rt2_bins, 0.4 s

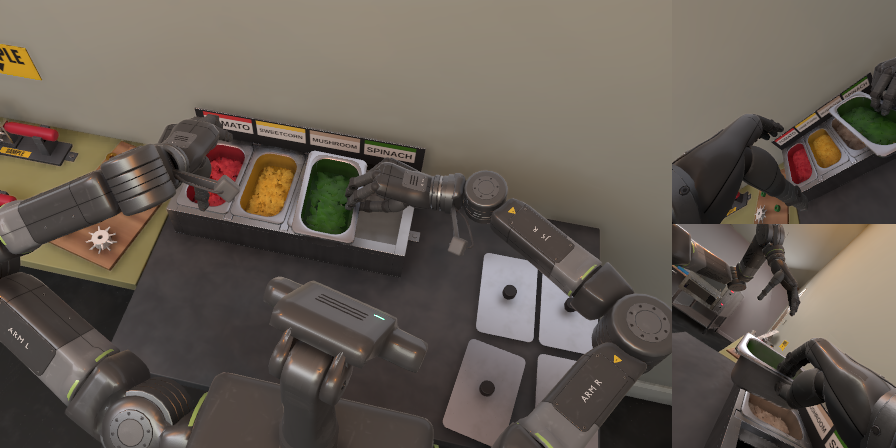R 512 36 180, 0 71 -71, -1 71 71, 0, tips 15 39 123, 24 54 125, 7 54 125, -10 43 56, -22 42 51. L 433 249 313, 26 0 -97, -97 0 -26, 96, tips 15 12 123, 21 -106 124, 4 -106 125, -13 -107 122, -28 -104 102. Base. Camera -110 -67 1077, 53 12 -84, 22 -97 1

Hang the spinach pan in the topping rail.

0 165 79 115 127 128 127 255 128 128 128 128 128 128 128 128 128 128 128 128 128 128 128 128 128 128 128 128 128 0 128 128 128 128 128 128 128 128 128 128 128 128 128 128 128 128 128 128
